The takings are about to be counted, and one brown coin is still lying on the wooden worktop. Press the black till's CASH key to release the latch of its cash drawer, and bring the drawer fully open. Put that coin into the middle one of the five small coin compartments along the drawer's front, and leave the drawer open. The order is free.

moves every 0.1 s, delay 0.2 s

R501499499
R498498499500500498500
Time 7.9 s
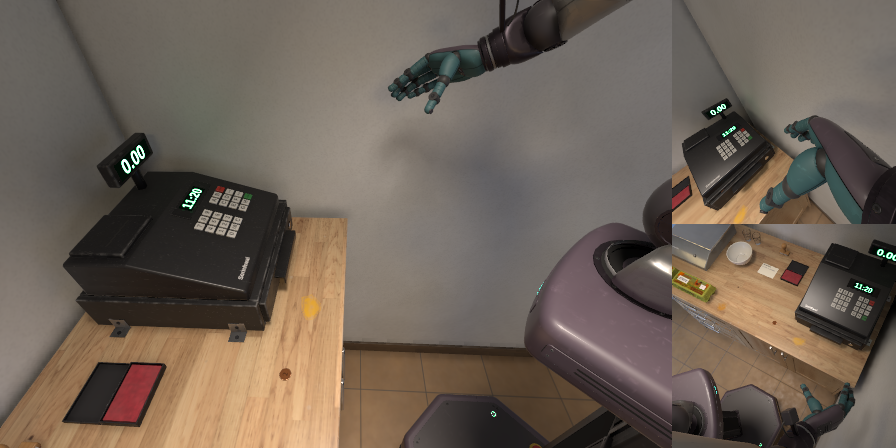C542 R535557407431565467458501591096t515488623i521606624m504606625r487607622l472604602e601473331

R492495498501500494500
R483492497502501490500
R474489496504501486500
R467489496506501484500
R462490496508501484500
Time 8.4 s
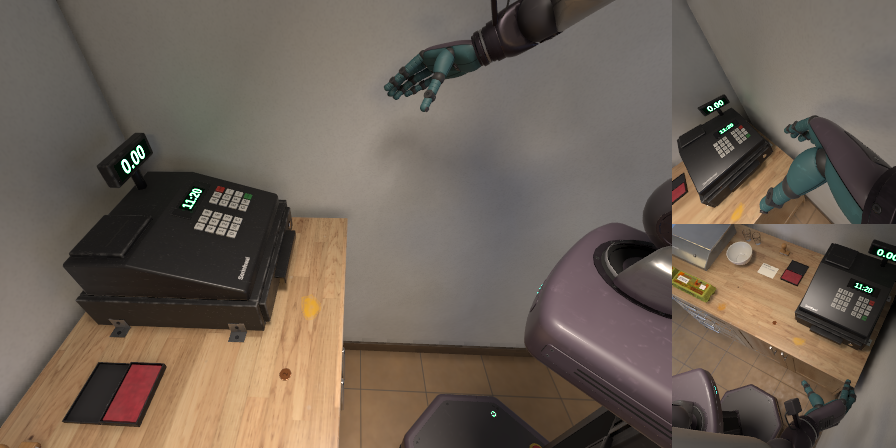C542 R532556407436570468458503591096t515488623i521606624m504606625r487607622l472604602e601473329

R457494497510501484500
R453499497512500486500
R450505497514499488500
R447510498515498490500
R443516499518497492500
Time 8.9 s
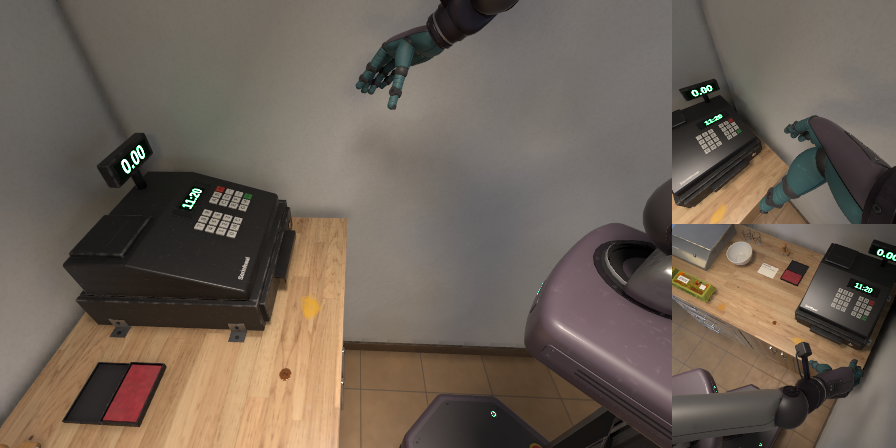C542 R516554406454586478459501591096t515488623i521606624m504606625r487607622l472604602e600473327

R440522499519496493500
R439528499521494495500
R438531499522492498500
R439535501523491500500
R442537502523490501500
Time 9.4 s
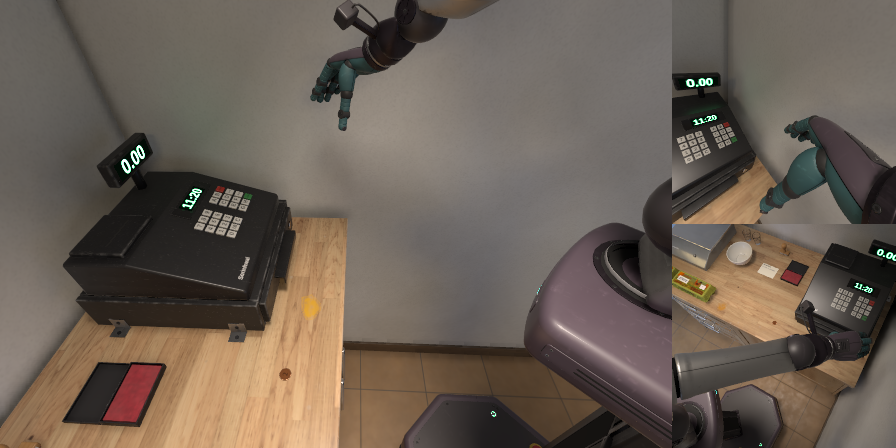C542 R490564407464593501452480586096t515488623i521606624m504606625r487607622l472604602e580477332

R446539504523488503500
R450540506522487504500
R455542509520485505500
R458543511518483506500
R462545514516481507500
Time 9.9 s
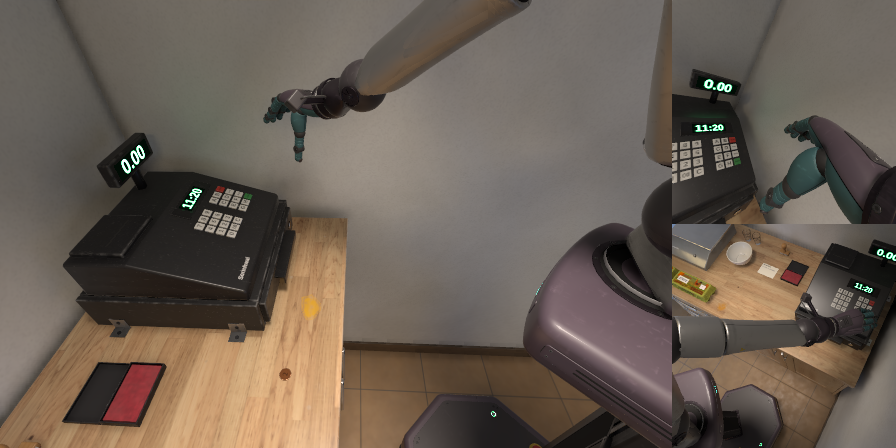C542 R468578409460589522442457569096t515488623i521606624m504606625r487607622l472604602e559487333

R465546517514479508500
R468547519512479507500
R471546521510479506500e479557551
R477541519507481505500e484553544
R484533517504485504500
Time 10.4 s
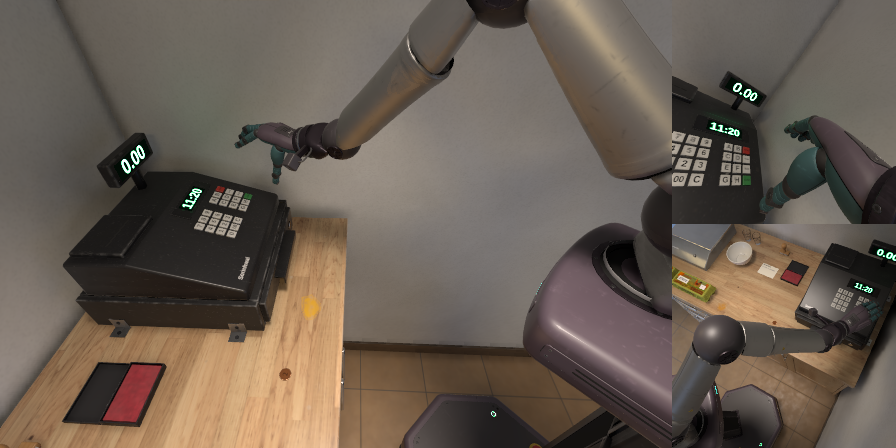C542 R451596414446580527431439540096t515488623i521606624m504606625r487607622l472604602e544505349

R491522513502490503500
R497512508
hold
hold
hold
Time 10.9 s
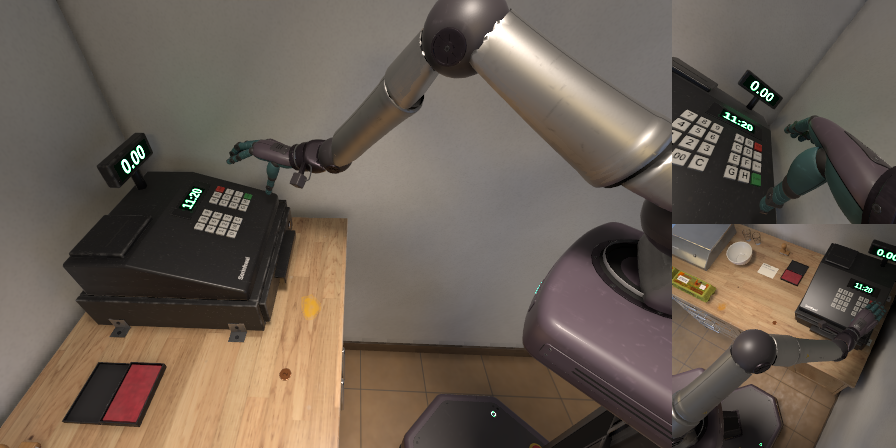C542 R445607419438576520428435524096t515488623i521606624m504606625r487607622l472604602e540521362

hold
hold
hold
R502497501
hold
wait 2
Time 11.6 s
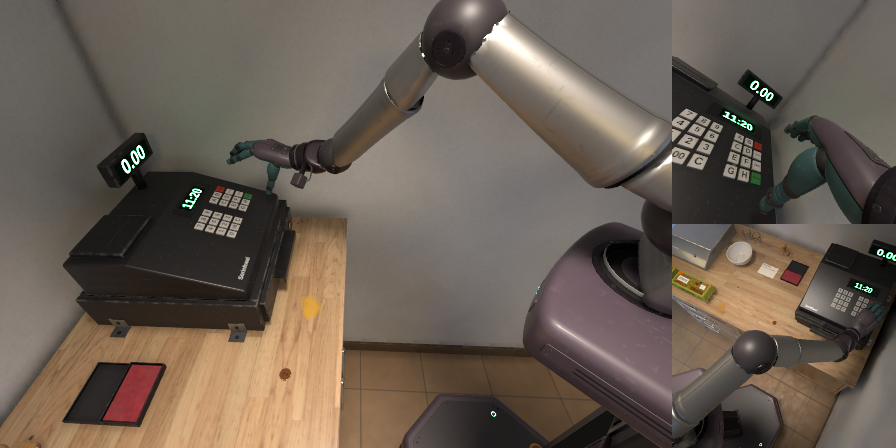C542 R445607419438576520428435524096t515488623i521606624m504606625r487607622l472604602e540522363

R502499500
Rt507504501i500503499m500501500
Rt537527501i501509496m500509499r500504499
Rt557557487i503525486m500522495r499513495l497504497
Rt549581467i505530479m500538483r496528485l494509493
Rt509586453i504527478m500535479r496530480l490516486
Rt485560464r497521484l491516485
